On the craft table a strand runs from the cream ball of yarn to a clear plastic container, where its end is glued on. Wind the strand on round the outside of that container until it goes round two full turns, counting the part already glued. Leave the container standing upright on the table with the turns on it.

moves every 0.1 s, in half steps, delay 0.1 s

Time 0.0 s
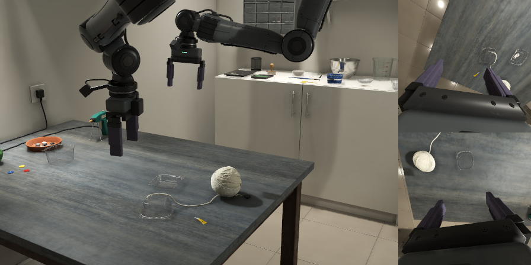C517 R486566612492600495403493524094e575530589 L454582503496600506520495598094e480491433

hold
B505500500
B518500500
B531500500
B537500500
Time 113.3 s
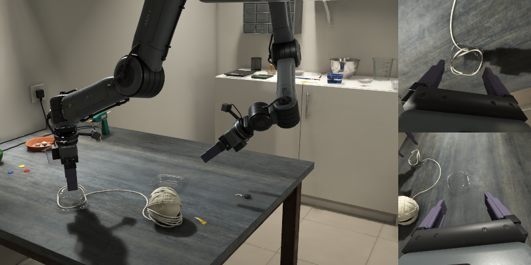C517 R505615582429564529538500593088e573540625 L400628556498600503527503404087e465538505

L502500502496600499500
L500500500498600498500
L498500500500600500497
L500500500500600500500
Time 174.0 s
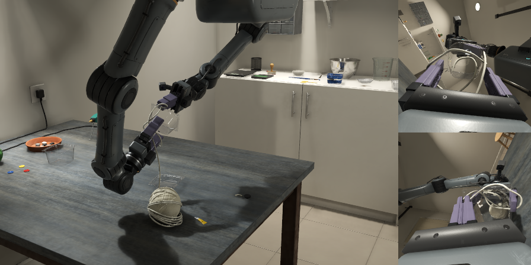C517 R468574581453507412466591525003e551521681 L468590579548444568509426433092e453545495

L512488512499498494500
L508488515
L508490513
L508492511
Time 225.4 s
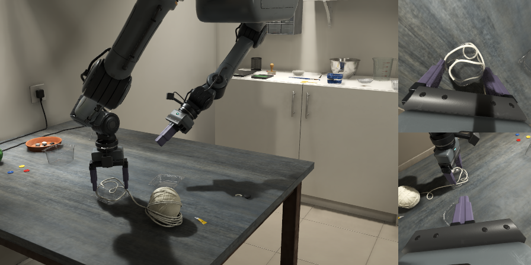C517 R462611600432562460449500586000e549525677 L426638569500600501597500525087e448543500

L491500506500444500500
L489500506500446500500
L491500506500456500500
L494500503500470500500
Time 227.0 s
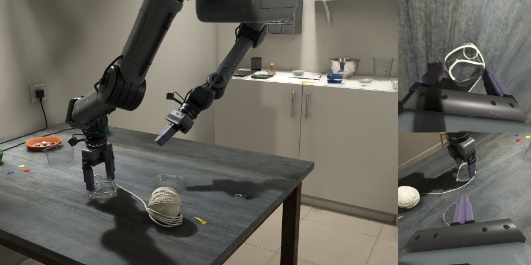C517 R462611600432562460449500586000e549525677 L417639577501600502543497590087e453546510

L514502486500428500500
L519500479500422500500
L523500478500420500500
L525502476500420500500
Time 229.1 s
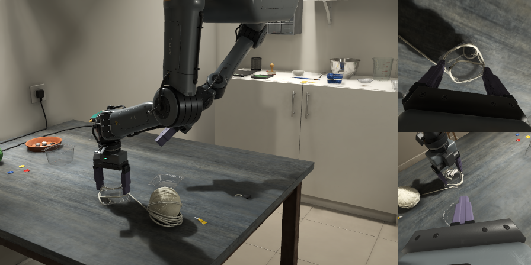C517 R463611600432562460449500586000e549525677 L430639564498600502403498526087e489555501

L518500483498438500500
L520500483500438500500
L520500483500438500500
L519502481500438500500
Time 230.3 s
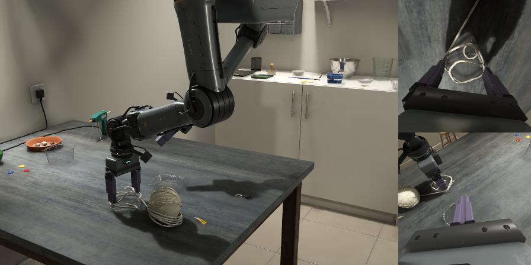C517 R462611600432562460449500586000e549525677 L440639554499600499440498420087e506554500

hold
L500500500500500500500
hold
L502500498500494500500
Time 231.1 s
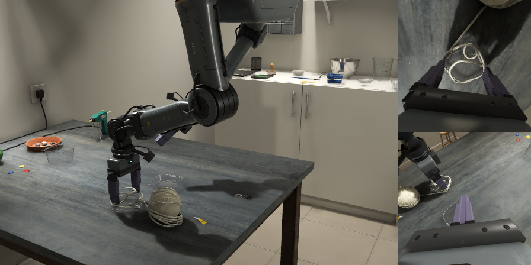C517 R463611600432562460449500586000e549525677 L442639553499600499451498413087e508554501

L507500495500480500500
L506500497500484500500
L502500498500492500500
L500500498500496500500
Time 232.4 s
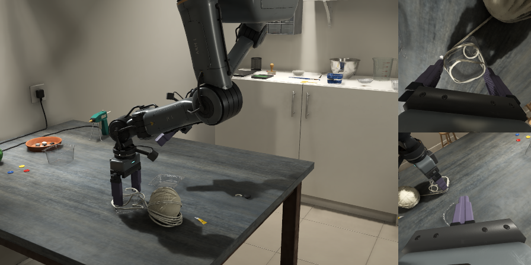C517 R462611600432562460449500586000e549525677 L443639552499600499464499407094e511553502

L500494500
L500488500
L500482500
L502476500
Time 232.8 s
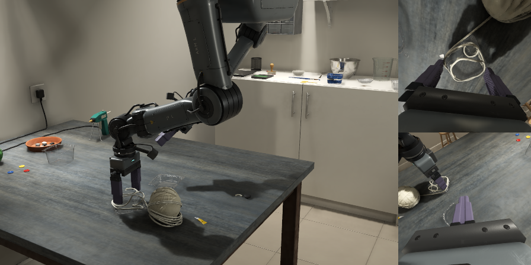C517 R462611600432562460449500586000e549525677 L443636552499600499463499407094e511553501

L500472500
L500474500
L500480500
L500486500
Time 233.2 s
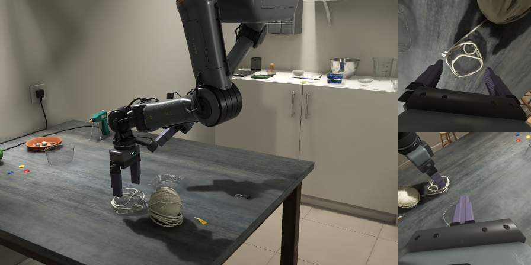C517 R462611600432562460449500586000e549525677 L443631552499600499463499407094e510553498

hold
hold
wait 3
Le494500489
R500500500500500500540 L500494500
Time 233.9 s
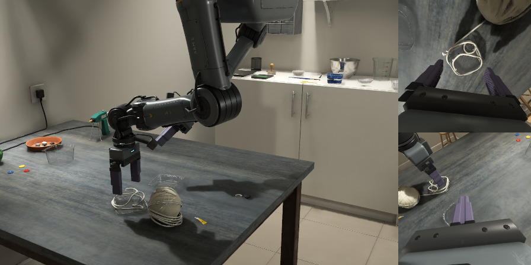C517 R462611600432562460449500586000e549525677 L443630552499600499464499407094e510553497

R500500498500500500540 L500484498502500502500
R500500500500500500540 L500468502507500507500
R500500502500500500540 L500448502512500512500
R500500500500500500540 L500436498517500518500
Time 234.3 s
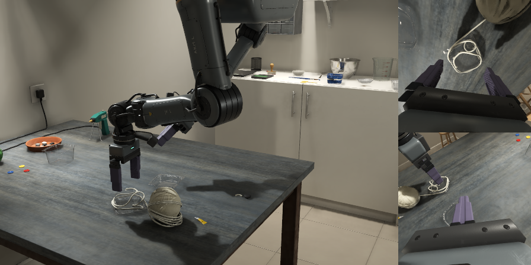C517 R462611600432562460449500586007e549525677 L443625552495600502464501407094e513552492

R500500500500500500540 L502430498522498523500
R502500500500500500531 L502428500524498527500e579466477
L504432497524500527500e590458494
L501438496524500527500e597452513
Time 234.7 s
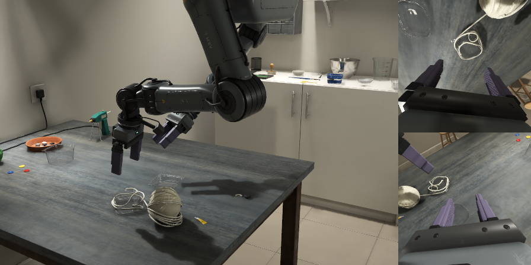C517 R463611600432562460449500586057e549525677 L443611552480597517464508407094e525547488

L500448498522500527500e588450521
L500460498520500525500e563456502
L500470498520500521500e530470469
R498500498 L500480500514500514500e507482456
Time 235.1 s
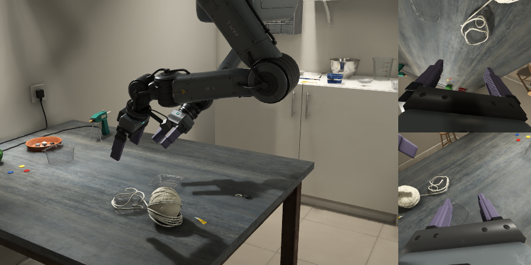C517 R463611600432562460449500586060e549525677 L444599551462587532461516409094e543537490

L500492502507500507500e500492476
Le499498494
hold
hold
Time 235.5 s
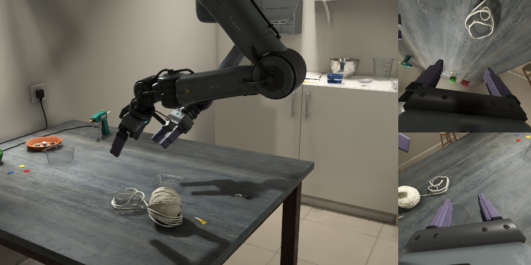C517 R462611600432562460449500586060e549525677 L444596551456581538460520411094e544534484

L500500498
hold
hold
hold
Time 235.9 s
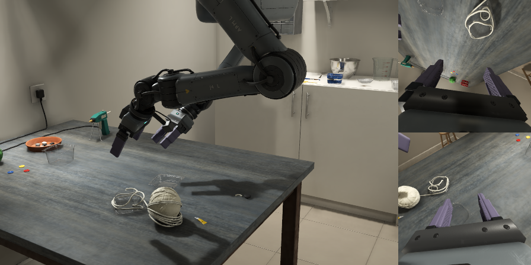C517 R462611600432562460449500586060e549525677 L444597551456582538460520411094e544534484

hold
hold
hold
hold
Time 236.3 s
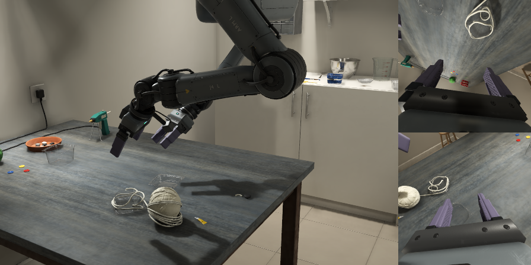C517 R462611600432562460449500586060e549525677 L444597551456582538460520411094e544534484

hold
hold
hold
hold
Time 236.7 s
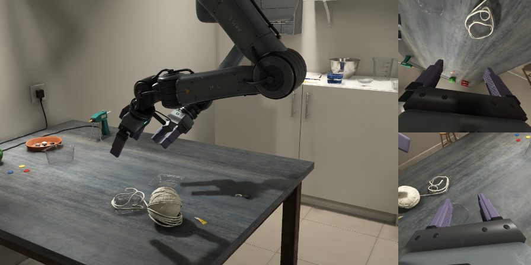C517 R462611600432562460449500586060e549525677 L444597551456582538460520411094e544534484

done
